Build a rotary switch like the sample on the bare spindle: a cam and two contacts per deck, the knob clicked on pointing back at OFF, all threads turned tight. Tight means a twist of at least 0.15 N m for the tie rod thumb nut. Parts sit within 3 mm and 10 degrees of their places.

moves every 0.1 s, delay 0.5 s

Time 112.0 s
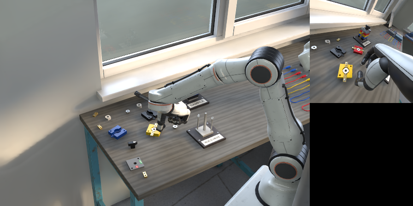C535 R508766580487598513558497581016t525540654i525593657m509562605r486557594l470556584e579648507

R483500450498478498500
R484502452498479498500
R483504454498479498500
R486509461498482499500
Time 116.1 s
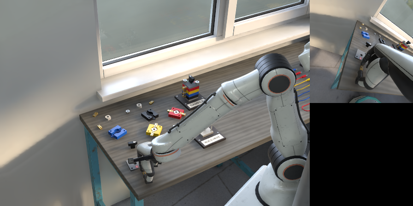C535 R486777520491600499473499596009t525544655i526586657m509562600r486557590l470556580e582646492

Rm500500496r499501496l500501497
hold
Rm500502498r500502498l500501498
R501498501
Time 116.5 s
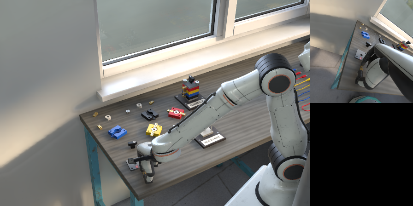C535 R486777520491600499473499596009t525544655i525586656m509562595r486557585l470558576e582646492

R500494502500498500500
R496488507500493499500m500501499r499502499
R491482514501486498500
R487479521501479498500
R484482526502473497500
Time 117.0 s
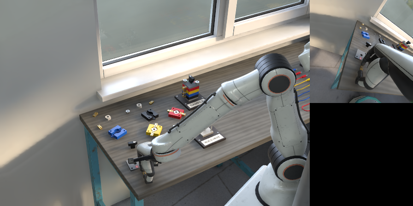C535 R486777520491600499473499596009t525544655i525586656m509562590r486559580l469559573e582646492

R483487527502472497500
R484492526502473498500
R486495522502476499500
R489496518502481500500
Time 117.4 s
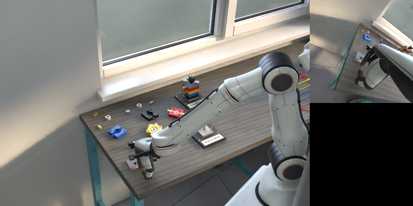C535 R484773523493600498463499593010t525544655i525586657m509564589r486561579l469560572e585645493

R491496515502485501500
R493498513502487501500
R493498513502487500500
R493498513501487500500
